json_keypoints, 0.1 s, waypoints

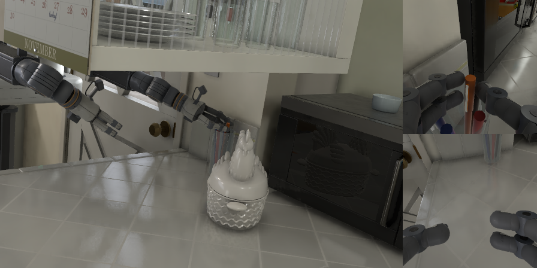R 695 33 1077, -1 84 -54, 99 -6 -12, 37, tips 0 -28 129, 12 27 130, -12 27 131. L 804 386 1075, 81 49 -32, 48 -87 -10, 11, tips 0 14 146, 12 -13 147, -12 -14 147. Camera 1768 -738 1436, -66 70 -26, 70 71 13
{"right": {"points": [695.8, -67.7, 1141.6, 666.2, 35.1, 1080.1, 723.0, 31.4, 1073.4], "thumb": [0.0, -27.7, 129.1], "index": [11.5, 26.5, 130.2], "middle": [-11.5, 26.8, 130.7]}, "left": {"points": [706.7, 326.7, 1113.3, 811.5, 372.2, 1073.6, 796.6, 398.8, 1076.7], "thumb": [0.0, 14.0, 145.9], "index": [11.5, -13.4, 146.7], "middle": [-11.5, -14.1, 147.0]}}

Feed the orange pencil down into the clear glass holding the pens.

{"right": {"points": [695.8, -67.7, 1142.6, 665.4, 34.7, 1080.8, 723.0, 31.4, 1074.1], "index": [11.5, 26.6, 130.1], "middle": [-11.5, 26.9, 130.6]}, "left": {"points": [699.8, 323.2, 1137.1, 807.1, 363.7, 1096.2, 787.4, 399.0, 1099.8], "thumb": [0.0, 19.2, 145.9], "index": [11.5, -18.3, 146.7], "middle": [-11.5, -18.9, 147.0]}}
